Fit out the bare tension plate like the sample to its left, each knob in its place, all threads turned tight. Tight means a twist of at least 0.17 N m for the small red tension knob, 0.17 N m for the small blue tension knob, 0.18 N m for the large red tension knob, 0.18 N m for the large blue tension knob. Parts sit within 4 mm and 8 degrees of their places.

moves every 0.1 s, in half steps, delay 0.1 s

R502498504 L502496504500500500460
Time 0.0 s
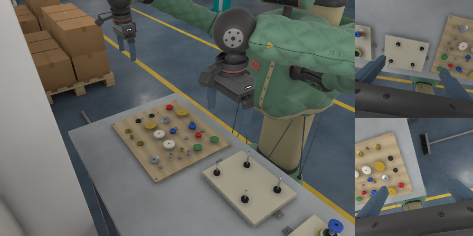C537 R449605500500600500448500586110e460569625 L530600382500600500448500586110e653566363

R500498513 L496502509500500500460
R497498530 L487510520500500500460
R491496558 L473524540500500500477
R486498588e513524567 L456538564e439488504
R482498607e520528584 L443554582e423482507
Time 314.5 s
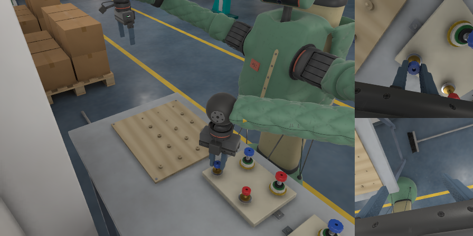C537 R442605543500600500448500586110e472583661 L529656396500600500576500435023e649592355

L503498501500614500500e490506498
L503498501500602500500
L503498501500584500500
L503498501500554500500
L502498499500526500500
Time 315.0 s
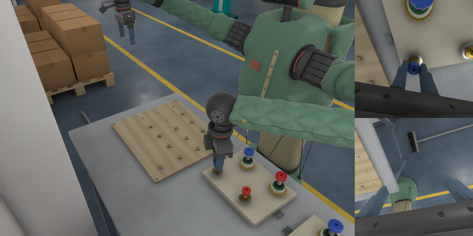C537 R442605543500600500448500586110e472583661 L529656396500600500508500400023e648594354

hold
hold
L500498500500504500510
L501498502500504500509
hold
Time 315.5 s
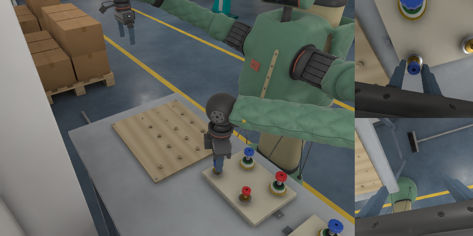C537 R442605543500600500448500586110e472583661 L529656396501600500505500400032e648594354

hold
hold
hold
L502484499
L502466499500500500540e496484502
L503438501498500501540e494474505
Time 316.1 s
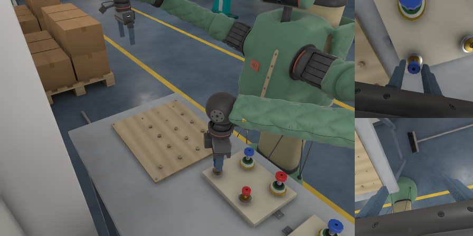C537 R442605543500600500448500586110e472583661 L529653396500600500504500400032e649593354

L503418501498500501540e494472505
L501408502500500500540e492470506
L501410502500500500540e490470507
L501430502500500500534
L503452501
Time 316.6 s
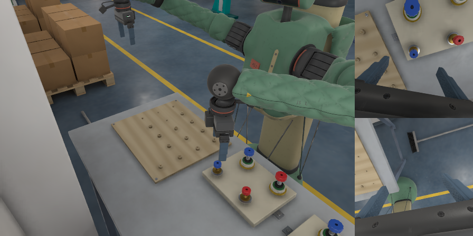C537 R442605543500600500448500586110e472583661 L529633396500600500504500400110e649586356

L502478499
L502492499
hold
hold
hold
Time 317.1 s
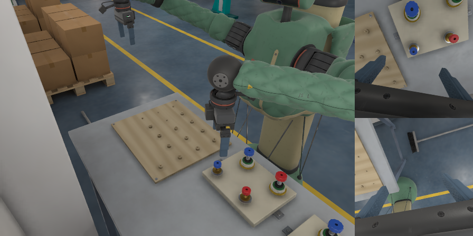C537 R442605543500600500448500586110e472583661 L529630396500600500504500400110e649585356

hold
hold
hold
hold
hold
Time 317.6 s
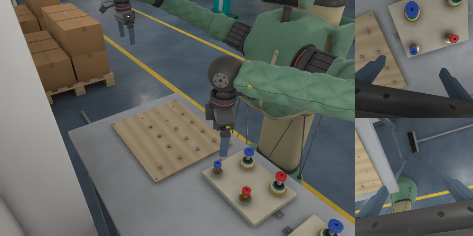C537 R442605543500600500448500586110e472583661 L529630396500600500504500400110e649585356

done
